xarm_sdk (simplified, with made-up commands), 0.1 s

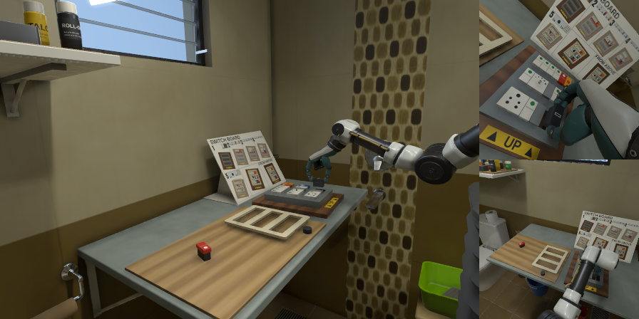R 609 -408 100, 0 0 -100, 100 5 0, 39, tips 15 19 124, 23 73 125, 6 73 125, -10 42 56, -22 42 51. Base. Camera 203 656 393, 59 -79 -18, -80 -59 -4
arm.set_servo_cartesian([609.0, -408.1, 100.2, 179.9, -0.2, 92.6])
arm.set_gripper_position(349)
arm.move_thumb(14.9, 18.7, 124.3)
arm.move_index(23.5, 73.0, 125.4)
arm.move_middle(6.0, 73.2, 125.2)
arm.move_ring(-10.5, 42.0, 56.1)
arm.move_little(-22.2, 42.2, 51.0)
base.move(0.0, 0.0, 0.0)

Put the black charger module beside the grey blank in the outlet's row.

arm.set_servo_cartesian([609.4, -408.6, 83.1, 179.9, -0.1, 92.6])
arm.set_gripper_position(219)
arm.move_thumb(17.1, 42.8, 118.4)
arm.move_index(22.8, 59.3, 122.4)
arm.move_middle(5.6, 61.6, 121.9)
arm.move_ring(-10.7, 42.2, 56.0)
arm.move_little(-21.5, 41.4, 51.5)
